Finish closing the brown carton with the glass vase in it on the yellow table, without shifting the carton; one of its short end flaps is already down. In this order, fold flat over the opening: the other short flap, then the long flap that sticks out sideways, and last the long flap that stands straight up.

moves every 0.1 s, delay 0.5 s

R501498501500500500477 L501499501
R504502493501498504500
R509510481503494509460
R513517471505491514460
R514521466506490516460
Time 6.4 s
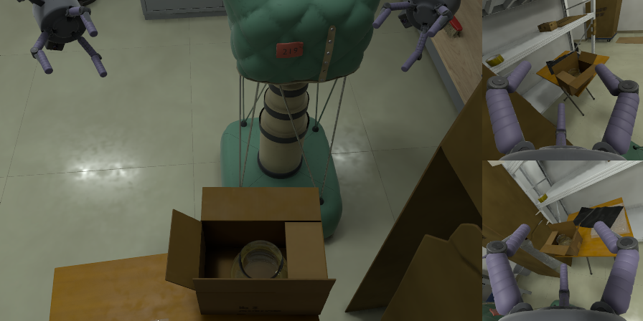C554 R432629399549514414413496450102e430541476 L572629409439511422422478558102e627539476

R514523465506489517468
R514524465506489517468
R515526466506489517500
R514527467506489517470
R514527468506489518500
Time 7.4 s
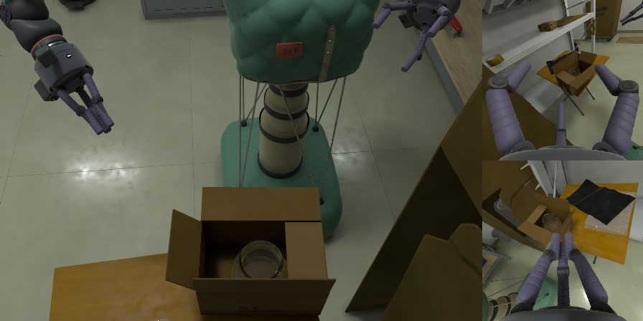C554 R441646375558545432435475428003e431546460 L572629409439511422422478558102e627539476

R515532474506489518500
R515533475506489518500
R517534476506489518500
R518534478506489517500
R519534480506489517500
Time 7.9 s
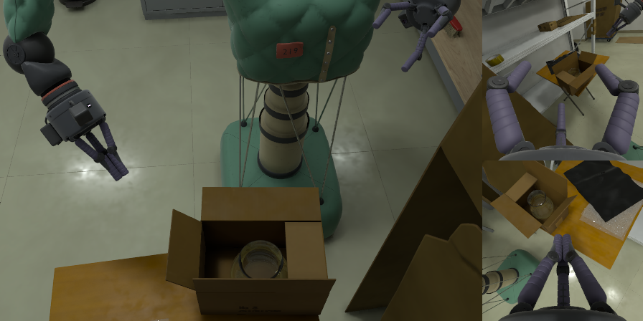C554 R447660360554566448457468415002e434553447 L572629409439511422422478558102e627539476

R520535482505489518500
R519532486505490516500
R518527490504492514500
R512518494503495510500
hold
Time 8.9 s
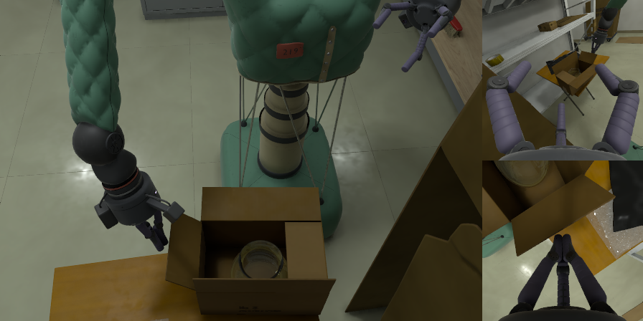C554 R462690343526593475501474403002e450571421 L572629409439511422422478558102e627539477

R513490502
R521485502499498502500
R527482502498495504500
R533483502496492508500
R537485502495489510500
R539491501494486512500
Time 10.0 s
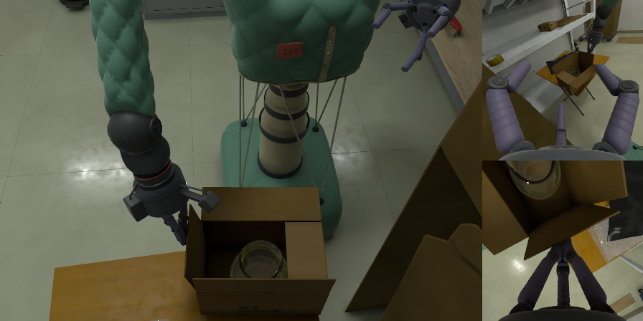C554 R475683343520594474513471405002e457564421 L572629409439511422422478558102e627539477

R508515501496493506500
hold
R500501501499499501500
hold
hold
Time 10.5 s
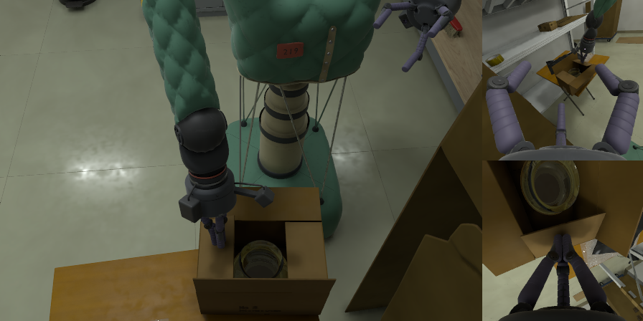C554 R490687343509595469537468413002e469565418 L572629409439511422422478558102e627539477

hold
hold
hold
R500497502
hold
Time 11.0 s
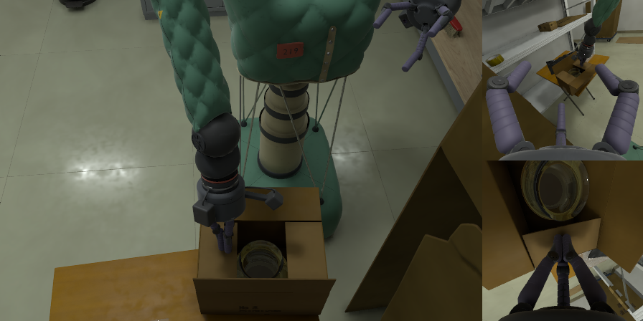C554 R493693343505594465546467418002e471569418 L572629409439511422422478558102e627539477

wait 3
R501488510497497505500
R503477519495495509500
R506470528492492514500
R508473533491491516500
R510480538491491517500e516488537
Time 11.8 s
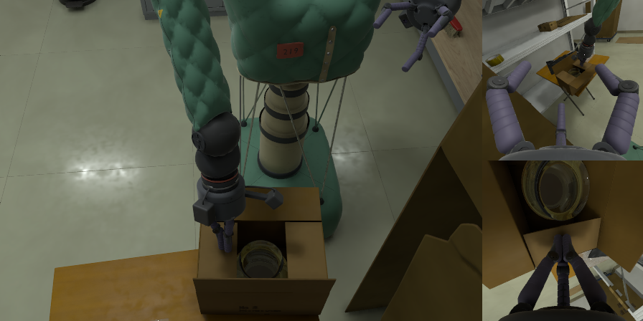C554 R493692343504594466546467418002e471568418 L572629409439511422422478558102e627539477

R510487540490491518500
R511495544490490518500
R511501546490490517500
R511509549490490517500
R510517548491491517500e517519515
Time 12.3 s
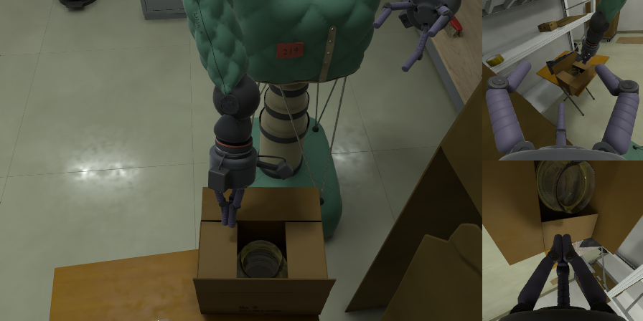C554 R495683353492590456560469426002e475562429 L572629409439511422422478558102e627539477

R508525539491491516500e516524498
R507529526492492514500e517531485
R505533512493493512500e516538476
R504533500494494510500e514542476
R502528490496496506500e508535480
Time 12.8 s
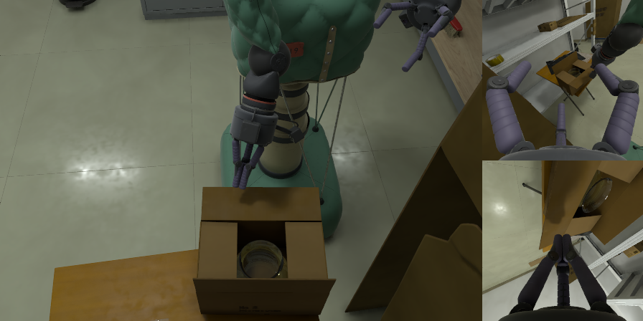C554 R499682372478579443576477439002e482562445 L572629409439511422422478558102e627539476

R501519485
R500503483
R500489484
R499476487503500498500
R499468489506499496500
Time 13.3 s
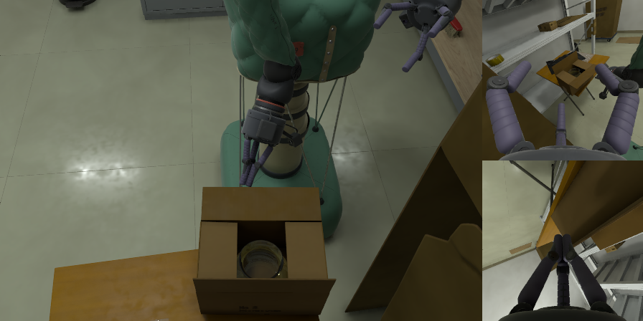C554 R503698381470565430587489452002e489576440 L572629409439511422422478558102e627539476

R499464485509499493500
R499464478511498491500
R499468471513498490500
R498474466514498489500
R499485461515498488500
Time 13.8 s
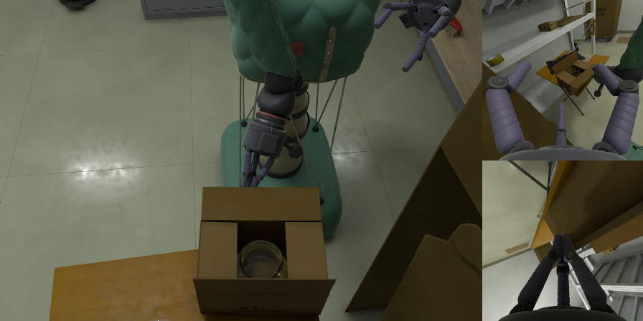C554 R503698375470565430588489453002e490579437 L572629409439511422422478558102e627539477

R499495459514498488500
R500508462514497488500
R499517467513497488500
R499522475511498489500
R499520483510498491500
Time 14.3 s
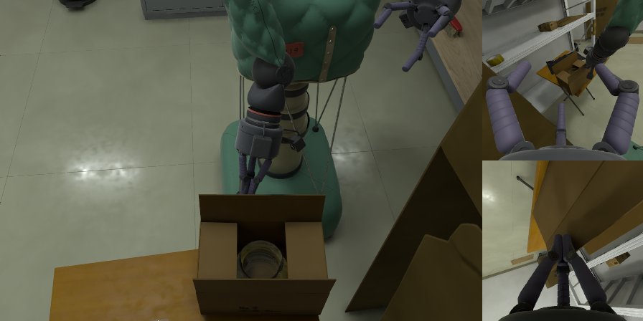C554 R502683362483581444587486453002e483563437 L572629409439511422422478558102e627539476

R500513492507499494500
R500506497
R500501500
hold
hold
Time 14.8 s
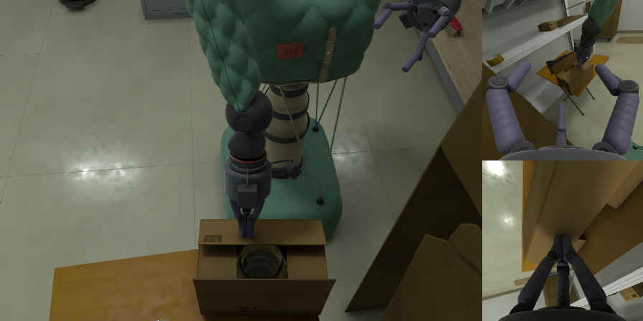C554 R502688348499592460586481452002e478564421 L572629409439511422422478558102e627539477

R500488497499500500500
R500475492
R500460483498499499500
R501455475498499499500
R501456463
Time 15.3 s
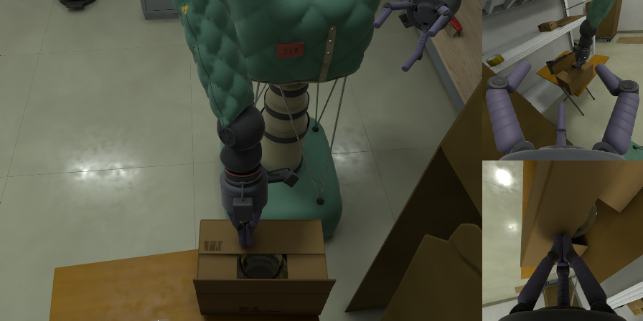C554 R502691345504594466585479452002e476566416 L572629409439511422422478558102e627539477

R502464455499500499500
R502475451498500499500
R501485451
R500498457
R500509465
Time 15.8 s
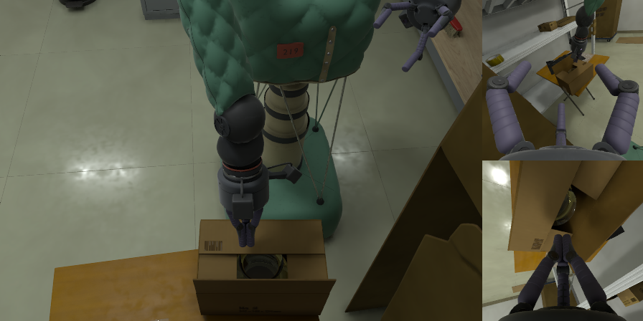C554 R502678338505593464585477453002e476560417 L572629409439511422422478558102e627539477

R499518477
R499521489
R499519503
R500516515
R500510525
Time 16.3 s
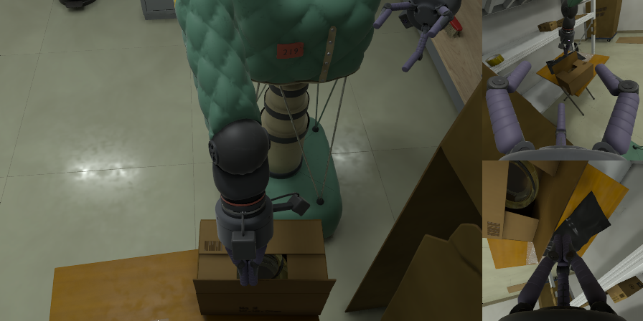C554 R503670318506593463585476453002e480566412 L572629409439511422422478558102e627539477

R499506531
R499506536501500500500
R499510538
R500517535502500500500
R500523531
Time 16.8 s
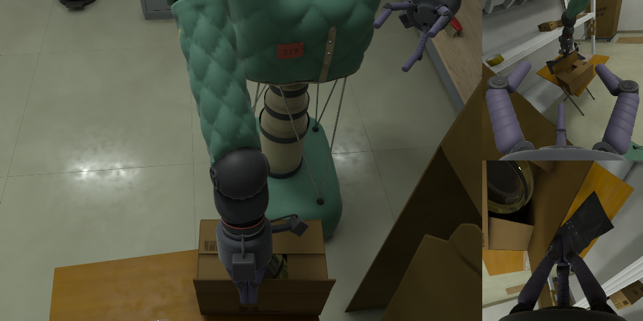C554 R503680315506592462585476453002e482574408 L572629409439511422422478558102e627539477

R500524522502500500500
R500520513
R500511506
R500504503
hold
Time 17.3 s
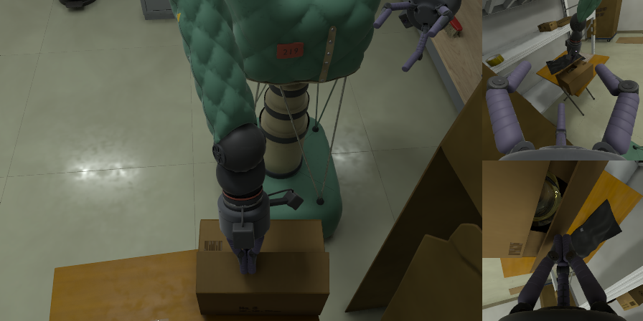C554 R503684329506593463585476453002e478568412 L572629409439511422422478558102e627539477

hold
R498487509
R497471517501500500534
R495453523500500500500
R494445527500500500540
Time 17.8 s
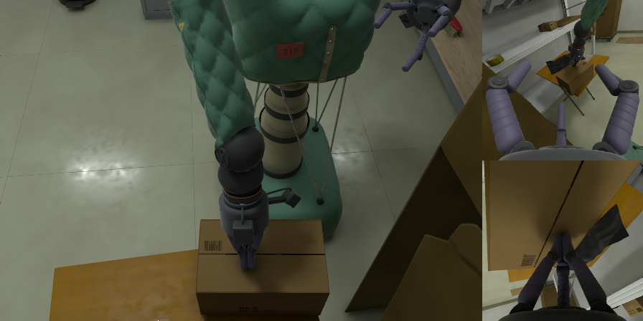C554 R503691334506593464585477453002e478571412 L572629409439511422422478558102e627539477

R493444530500500500540 L500498502
R492446531500500500540
R491452529501500500540
R492461525501500500540
R495475516501500500530
R498488508
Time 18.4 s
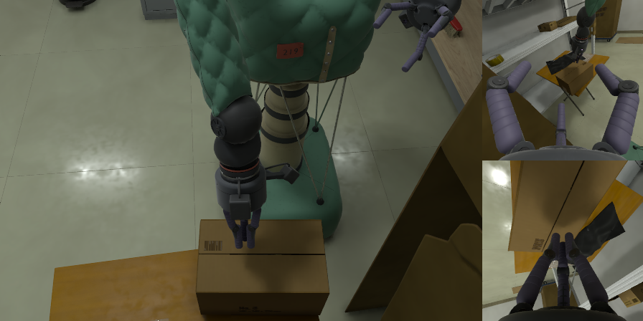C554 R501681340506593464585477453011e475558419 L572629409439511422422478558102e627539477

hold
hold
hold
hold
hold
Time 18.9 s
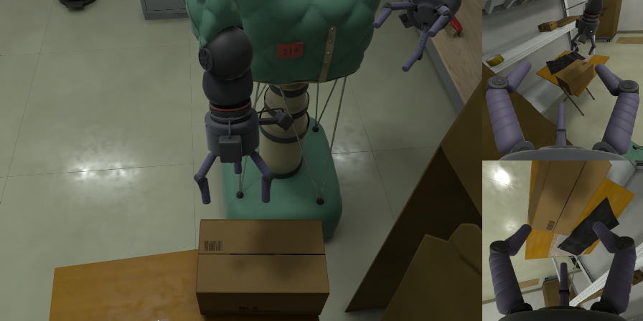C554 R498659353505593464585477453102e471542433 L572629409439511422422478558102e627539477

hold
hold
hold
hold
hold
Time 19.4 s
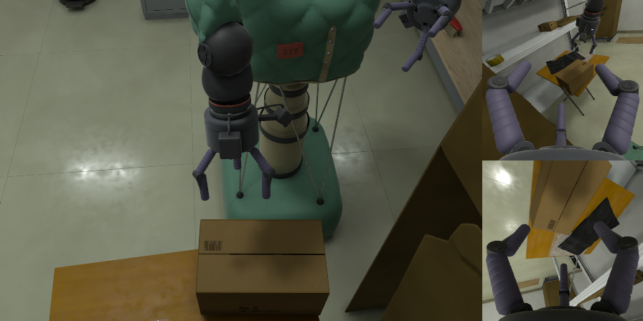C554 R498659353505593465585477453102e471541434 L572629409439511422422478558102e627539477

hold
hold
hold
hold
hold
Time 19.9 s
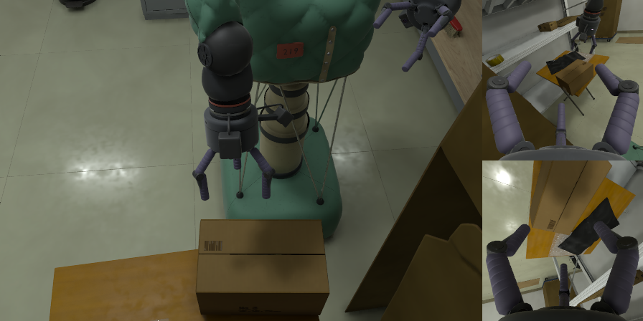C554 R498658353505593465585477453102e471541434 L572629409439511422422478558102e627539477

done
